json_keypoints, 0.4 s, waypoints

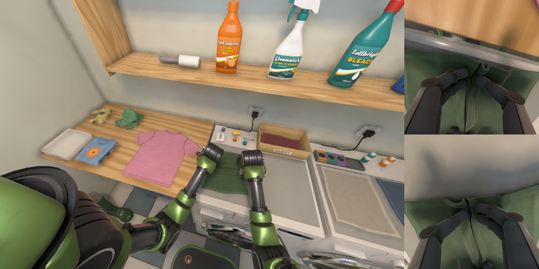R 571 -80 19, 0 1 -100, -100 -3 0, 13, tips 0 -14 143, 12 15 145, -12 16 145. L 555 90 19, 0 0 -100, 99 16 0, 15, tips 0 17 144, 12 -15 145, -12 -15 145. Base. Camera 110 22 757, 66 19 -73, 27 -96 0
{"right": {"points": [570.9, -80.8, 139.3, 587.5, -79.5, 19.4, 554.8, -80.4, 19.3], "thumb": [0.0, -14.2, 143.2], "index": [11.5, 15.5, 145.0], "middle": [-11.5, 15.6, 145.2]}, "left": {"points": [555.3, 89.9, 139.4, 572.9, 93.2, 19.5, 538.0, 87.6, 19.4], "thumb": [0.0, 17.4, 144.4], "index": [11.5, -14.7, 145.2], "middle": [-11.5, -15.4, 145.4]}, "base": [0.0, 0.0, 0.000]}

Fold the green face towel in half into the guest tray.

{"right": {"points": [571.2, -80.8, 138.2, 582.4, -79.6, 18.2, 560.6, -80.2, 18.1], "thumb": [0.0, -10.1, 142.5], "index": [11.5, 10.4, 144.3], "middle": [-11.5, 10.2, 144.3]}, "left": {"points": [555.1, 89.9, 138.0, 566.6, 92.2, 18.1, 543.5, 88.5, 18.0], "thumb": [0.0, 8.0, 141.2], "index": [11.5, -8.7, 143.4], "middle": [-11.5, -9.3, 143.6]}, "base": [0.0, 0.1, 0.000]}
